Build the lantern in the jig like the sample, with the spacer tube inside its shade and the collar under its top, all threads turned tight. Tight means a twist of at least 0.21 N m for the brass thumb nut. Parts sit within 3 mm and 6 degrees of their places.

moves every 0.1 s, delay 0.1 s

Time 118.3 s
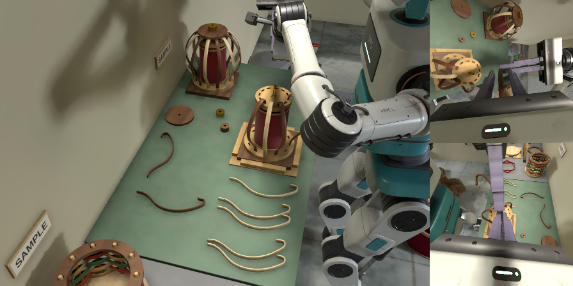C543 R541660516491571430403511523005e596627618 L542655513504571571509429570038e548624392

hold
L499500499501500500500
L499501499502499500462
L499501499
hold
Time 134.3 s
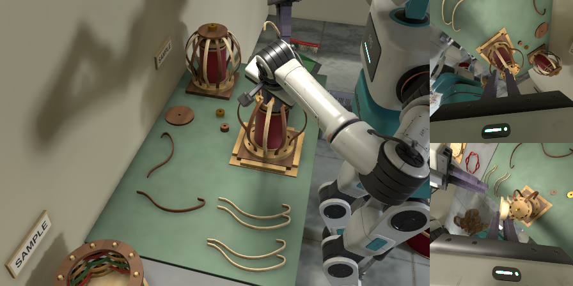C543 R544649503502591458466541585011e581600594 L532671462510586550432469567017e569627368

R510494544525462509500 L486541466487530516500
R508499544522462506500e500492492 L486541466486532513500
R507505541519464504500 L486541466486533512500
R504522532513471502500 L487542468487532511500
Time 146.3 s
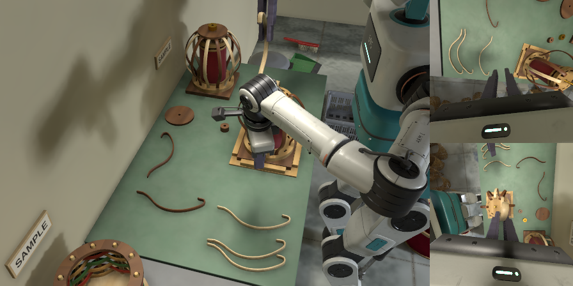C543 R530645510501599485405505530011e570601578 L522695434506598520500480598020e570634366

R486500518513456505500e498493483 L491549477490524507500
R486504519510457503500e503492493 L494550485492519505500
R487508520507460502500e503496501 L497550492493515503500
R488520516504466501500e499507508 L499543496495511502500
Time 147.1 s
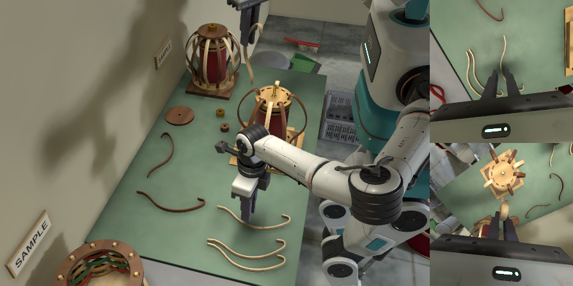C543 R519662523496600505423500436011e566608580 L519728424500600500543500590020e565642369

R494553504500495500500
R495551504500498500500
R495549505
R496540504
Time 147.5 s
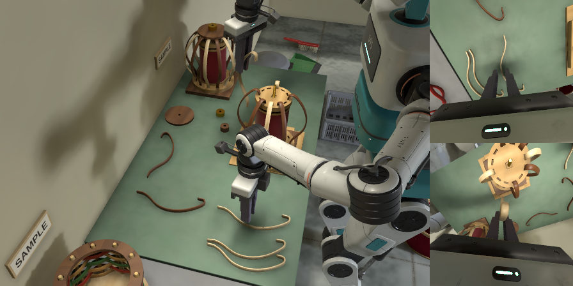C543 R517685525496600505428501430011e563619583 L519728424500600500543500590020e565641369

R497528503
R499515502
hold
R500500500
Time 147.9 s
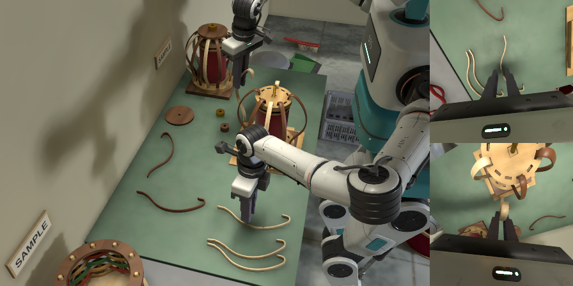C543 R516696526496600505428500431011e562623584 L519728424500600500543500590020e565641369

hold
hold
R500500500
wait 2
R505501494 L501510500
R511503488 L501519499
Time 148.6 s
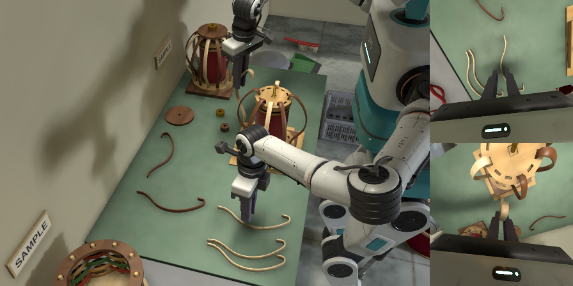C543 R516696526496600505428500431011e562623584 L519729425500600500543500590020e565642369

R514504486 L501521499
R513503486 L500518499
R511503489 L500515500
R508504492 L500512500e498499501
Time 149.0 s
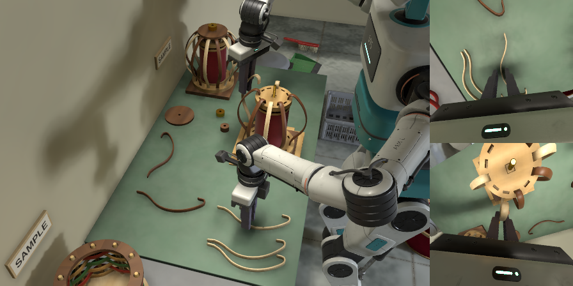C543 R522697520496600505428500431011e561623582 L519737424501600500543500590020e564645370

R504506496 L500506500e499500501
R501507499 Le501500499
R500508500
R500508500 L500500500
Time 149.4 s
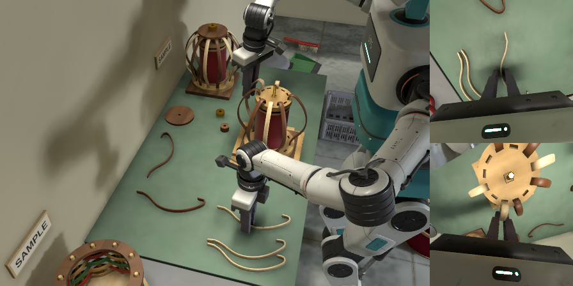C543 R523700518496600505428501431011e560624581 L519739424500600500543500590020e564645370

R500509500
R500508500
R500505500
hold
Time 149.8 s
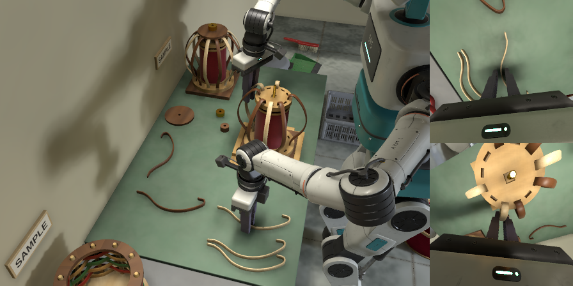C543 R523703518496600505428500431011e560625581 L519740424500600500543500590020e564645371

hold
R500501500500500500517 L500500500500500500479
hold
hold
R500501500
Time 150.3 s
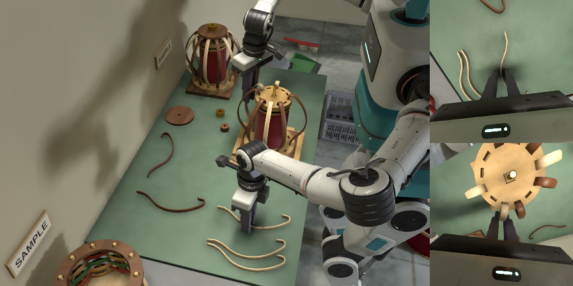C543 R523704518496600505428500431028e560626581 L519740424500600500543500590012e564645370

hold
hold
R499493501 L500494500
R498480502 L500482500
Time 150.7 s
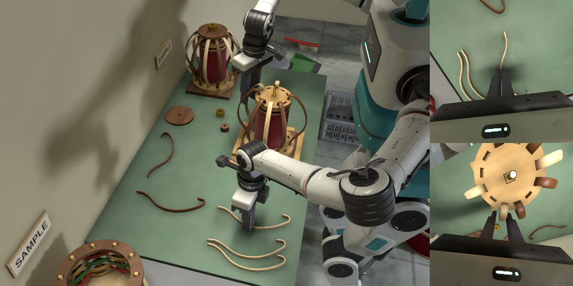C543 R523703518496600505428500431028e560625581 L519739424500600500543500590004e564644370

R498466502499502500505 L500470501502497500500
R498454502498505500500 L500461501504491499500
R499448500496512500510 L501455502506485497500
R500448498492522499500 L501453502508482496500
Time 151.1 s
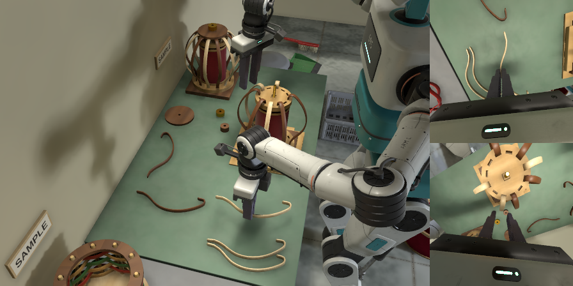C543 R522684519496600502422498438038e563618583 L519722425501600505531494595004e568640367

R504455495489530497500e512482509 L502453505509480495500
R508465492487536494500 L503454508509478495500
R511473489486540492500 L505455513509477494500
R512478489485541490500 L507457520509476492500e505489498
